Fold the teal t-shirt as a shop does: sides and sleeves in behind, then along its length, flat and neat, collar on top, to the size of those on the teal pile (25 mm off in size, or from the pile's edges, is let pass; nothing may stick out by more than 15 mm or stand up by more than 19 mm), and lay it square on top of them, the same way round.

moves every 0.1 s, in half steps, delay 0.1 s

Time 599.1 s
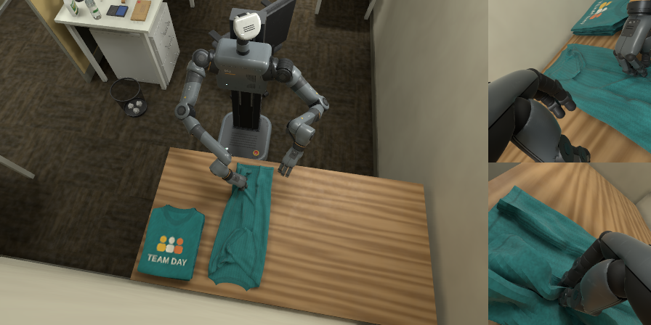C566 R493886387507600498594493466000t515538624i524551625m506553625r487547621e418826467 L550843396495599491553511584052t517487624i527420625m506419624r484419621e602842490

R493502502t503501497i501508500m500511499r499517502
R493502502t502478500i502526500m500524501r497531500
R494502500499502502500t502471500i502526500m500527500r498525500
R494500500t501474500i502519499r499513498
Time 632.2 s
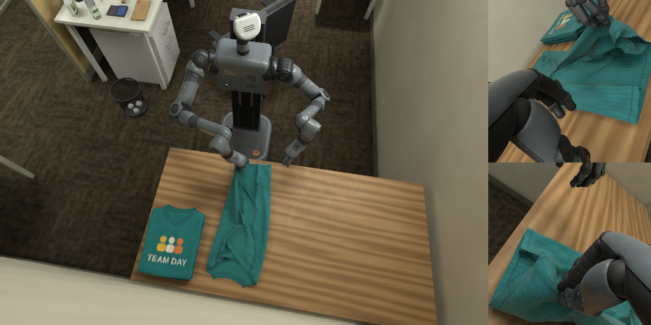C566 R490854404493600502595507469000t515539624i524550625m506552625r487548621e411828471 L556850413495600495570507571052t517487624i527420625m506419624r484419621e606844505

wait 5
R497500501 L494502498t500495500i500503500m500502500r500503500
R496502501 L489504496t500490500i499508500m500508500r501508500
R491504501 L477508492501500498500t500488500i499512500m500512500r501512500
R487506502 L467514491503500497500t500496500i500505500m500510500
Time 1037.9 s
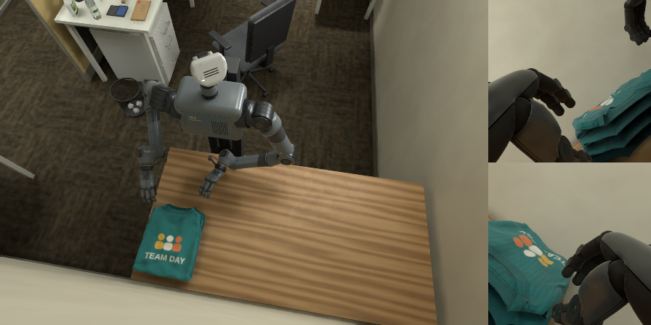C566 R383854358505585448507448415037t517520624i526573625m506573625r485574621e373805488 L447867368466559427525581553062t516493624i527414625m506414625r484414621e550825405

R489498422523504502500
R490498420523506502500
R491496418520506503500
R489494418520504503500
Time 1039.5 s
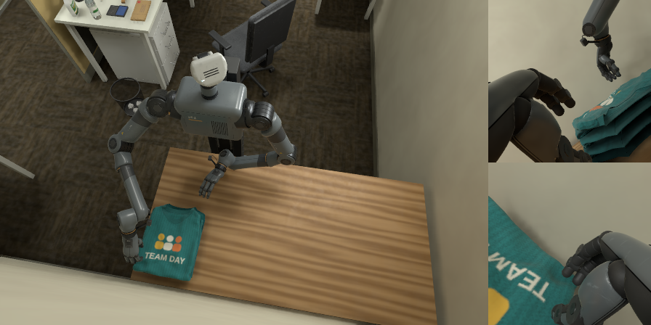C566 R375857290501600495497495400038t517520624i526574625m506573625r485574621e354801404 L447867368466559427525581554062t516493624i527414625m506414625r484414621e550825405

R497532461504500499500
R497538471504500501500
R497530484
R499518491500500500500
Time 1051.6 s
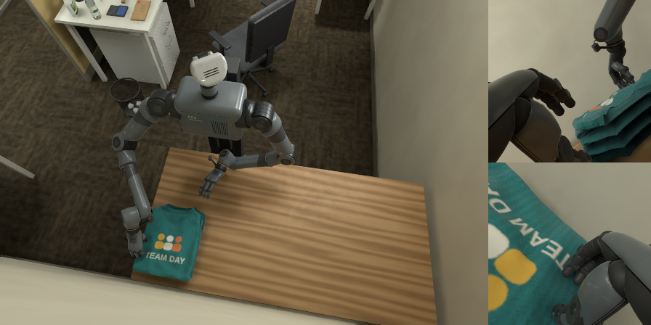C566 R374871301503600501497501400037t517520623i526573624m506573625r485574621e354807411 L447867368466559427525581553062t516493624i527414625m506414625r484414621e550825405

R502506501t499500500m500502500
R500506500
R500506500i500501501
R500506500
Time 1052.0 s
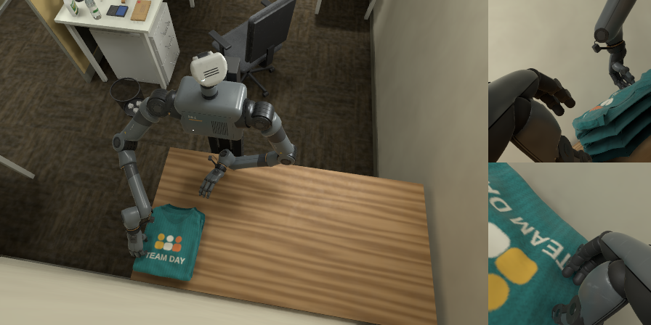C566 R374871301503600501497501400037t516520623i526573624m506574624r485574621e355807411 L447867368466559427525581553062t516493624i527414625m506414625r484414621e550825405

R500506500
R500506500
R500508500t500499500m500502501
hold
Rt501499500
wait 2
R501500503t501500501i500502500
R501490504
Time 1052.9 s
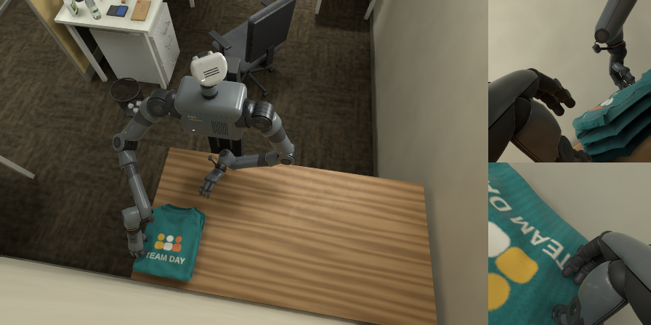C566 R374872301503600500497500400037t517520623i526573625m506574624r485574621e355807411 L447867369466559427525581553062t516493624i527414625m506414625r484414621e550825405

R503474510
R503462516t500499500
R504466525i500499500m500499500
R507478534
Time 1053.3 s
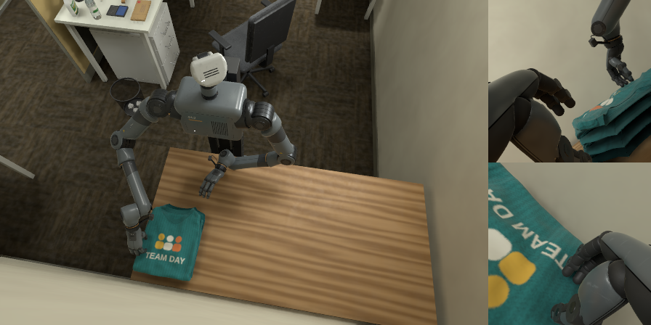C566 R375866303503600501496501400039t517520624i526575625m506575625r485574621e352806413 L447867368466559427525581554062t516493624i527414625m506414625r484414621e550825405

R509490546
R512498557
R511500563
R513500564500498500500
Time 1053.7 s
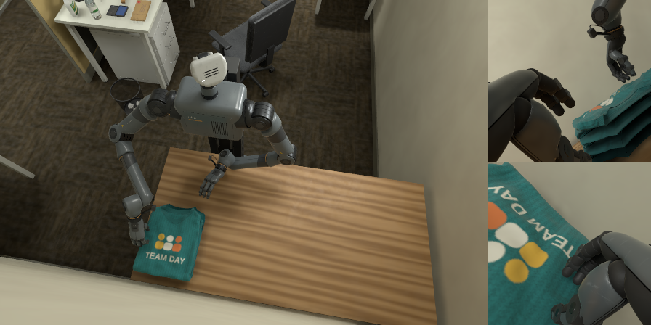C566 R377864314503600500497501400039t517519624i526574625m506574625r485574621e349805422 L447867368466559427525581554062t516493624i527414625m506414625r484414621e550825405

R513502558
R509504548
R505516534
R503530520
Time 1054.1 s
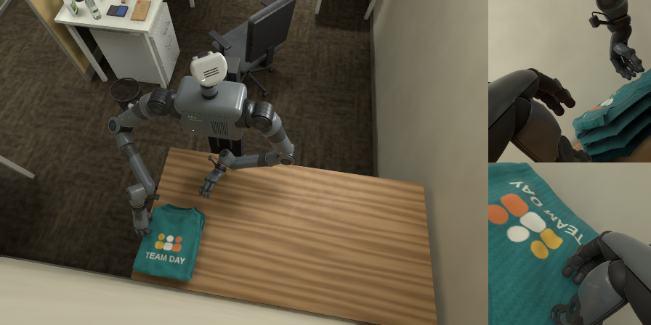C566 R379864326503600500497500400039t517519624i526574625m506574625r485574621e347804433 L447867368466559427525581553062t516493624i527414625m506414625r484414621e550825405

R502530511
R502522505
R501512503
hold
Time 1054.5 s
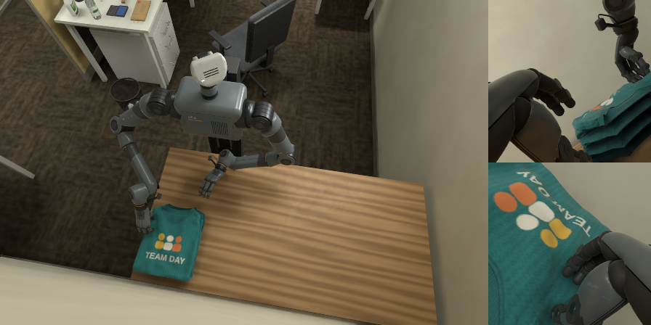C566 R380870328504600501497501400039t517519624i526574625m506574625r485574621e348806435 L447867368466559427525581554062t516493624i527414625m506414625r484414621e550825405

hold
R500500500
Rm500499499
R500502500
R500506500
R500508500
R500506500t499500500
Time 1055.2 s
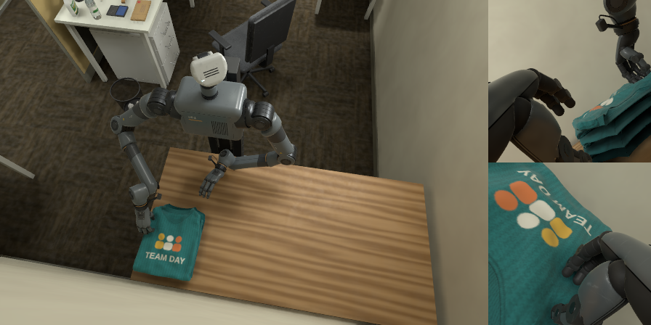C566 R380870328504600500497501400038t517519624i526574625m506574624r485574621e348806436 L447867368466559427525581554062t516493624i527414625m506414625r484414621e550825405

R502506501
hold
R499506502t500501499
R499506502
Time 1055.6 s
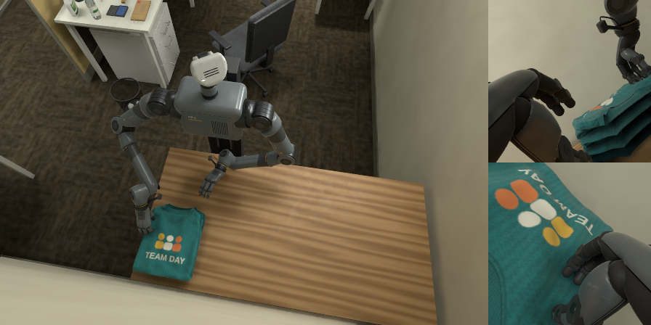C566 R380871328504600500497500400038t517519624i526574625m506573624r485574621e348807435 L447867368466559427525581553062t516493624i527414625m506414625r484414621e550825405

R500506500m500500501
Ri500499499
R499508502
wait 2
Rt500500501m500501501
Ri500500501
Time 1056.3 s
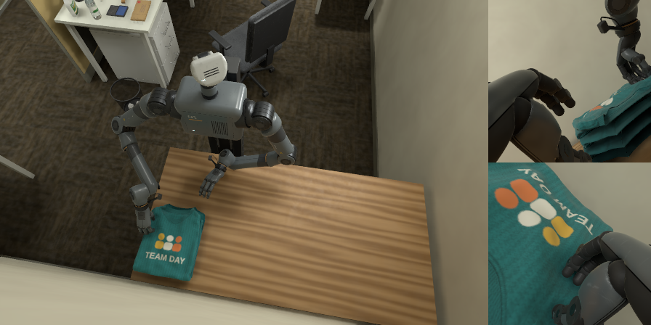C566 R380871328503600500497500400038t517520623i526573624m506573624r485574621e349807436 L447867368466559427525581553062t516493624i527414625m506414625r484414621e550825405

R501508503
hold
hold
Rm500502501
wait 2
R499500502
R499490502m500502500
R499476502502502501500t500500499
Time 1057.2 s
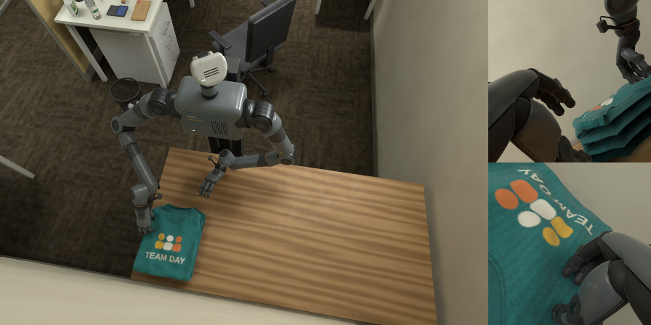C566 R380871328504600500497500400038t517520624i526574625m506574625r485574621e348807436 L447867368466559427525581553062t516493624i527414625m506414625r484414621e550825405

R501462503
R502458507497500501500m500499500
R500462511495498502500
R498470516490498503500t500500501
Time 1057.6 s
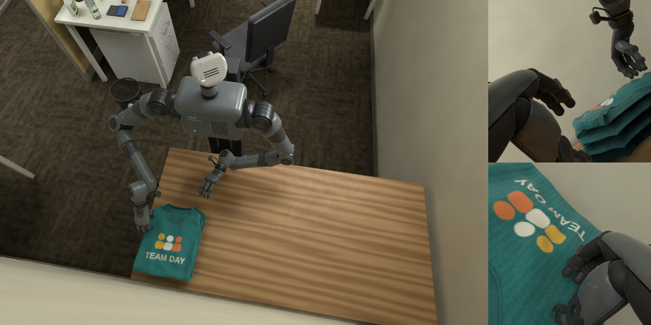C566 R380863329503600499497499400038t517520623i526573625m506575625r485574621e346804437 L447867368466559427525581554062t516493624i527414625m506414625r484414621e550825405

R498476523484496503500
R498482523482496502500
R500490519487496502500
R501496509493498502500
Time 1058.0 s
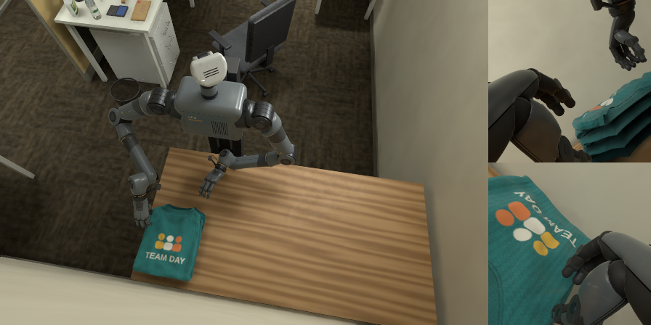C566 R380858333501599489499489401038t517520624i526573625m506574625r485574621e345802445 L447867368466559427525581553062t516493624i527414625m506414625r484414621e550825405

hold
R500502500
hold
Rt500499500i500501500m500501500r500501500 L500500500t500498500i500501500m500502500r500502500
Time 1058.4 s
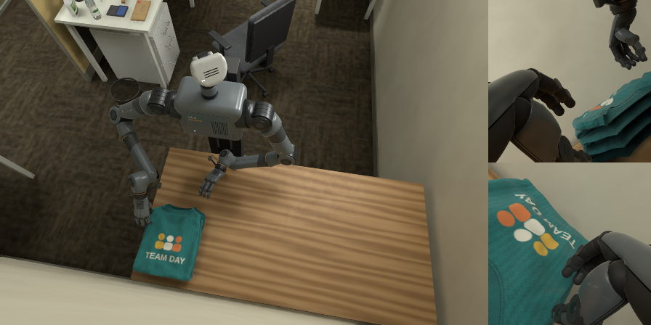C566 R380858334500599487500487401038t517520624i526573625m506574625r485574621e346802447 L447867368466559427525581554062t516493624i527414625m506414625r484414621e550825405

R501498503498500499500t500493500i501507500m500506500r499507500 L499496497503500499500t500492500i499507500m500508500r501507500
R500498506t500487500i501512500m500512500r499512500 L499488491505500498500t500488500i499511500m500512500r501512500e506494489
R502498513496498501500 L498478482510500495500t500495500i499507500m500503500r501506500
R502496518491498501500 L495468473517500493500t501493499m500502499r500505500
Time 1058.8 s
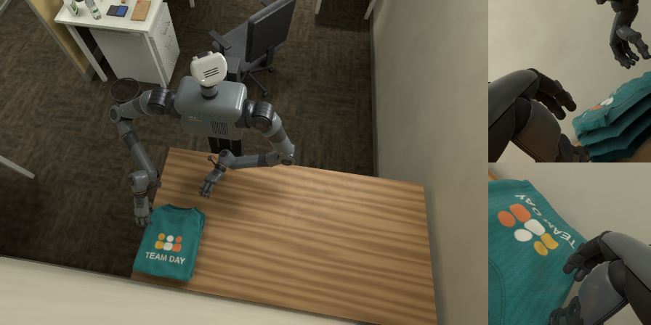C566 R380858335501599485500485401055t517511624i527582625m506583625r484583621e346802448 L447866367467562429526579556045t516484624i526422625m506423625r485423621e551824404

R503494527487498500500 L493456459522500491500t500501500i500502500m500502500
R503494533485496499500 L492450451526500488500t501500500m500501500
R504496536485496499500 L490456445526500488500t501488498i499510498m500504499
R503498533485496501500 L487464440524500487500t500499500i500502500m500502500e495494473
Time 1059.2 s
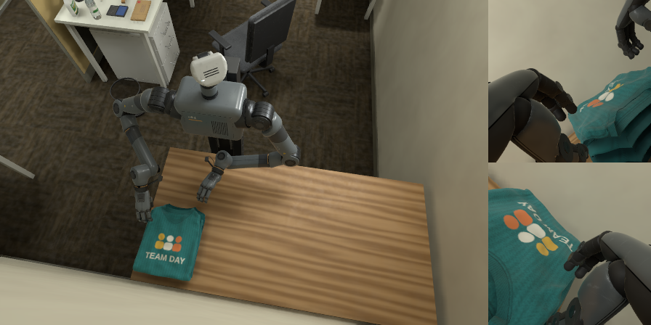C566 R381856341501597476503476403062t517507624i527585625m506586625r484586621e348802457 L445857358472576441532565569042t517482624i526425625m506424625r485425621e554821402

R503498533485496501500 L488478438523500489500t500495500i500504500m500503500e487496464
R505500534485498499500 L487490434522500491500t499504501i500497501m500501501e482498462
R504500531484498498500 L487498430520498490500i500498500e475498462
R504502531484498498500 L486498427520496490500t500503500e469496457
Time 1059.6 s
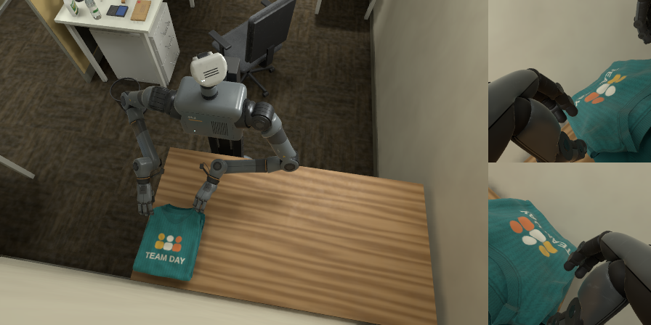C566 R381856347502594465505465406062t517507624i527585625m506586625r484586621e354803470 L443853345479587455536550579034t517478623i526428625m506427625r485426621e552821395

R504504531485498499500 L485500423519496490500e466494452
R504506531485498499500 L484500420518496491500e463492449
R503506529484498498500 L484500418517496493500e462490451
R505508529484498498500 L483498417517494493500e460488452
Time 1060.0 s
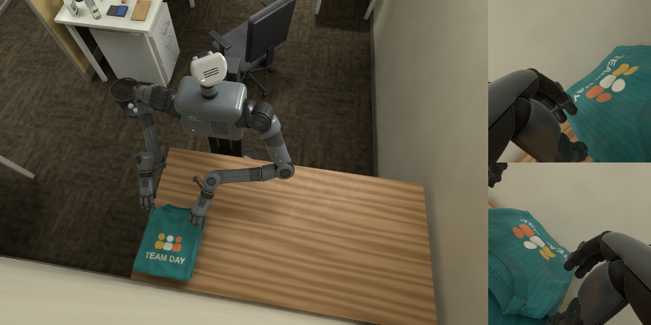C566 R382856354503589454506454411062t517507624i527585625m506586625r484586621e366806481 L439853328486594467536535586037t517480623i526426625m506427625r485426621e545819384

R505508529485498499500 L483498422515494495500e457486453
R503508529485498499500 L485498423513496494500e461482454
R503510529484498498500 L486500421510496495500e460480456
R505510529484498498500 L484502420510496495500
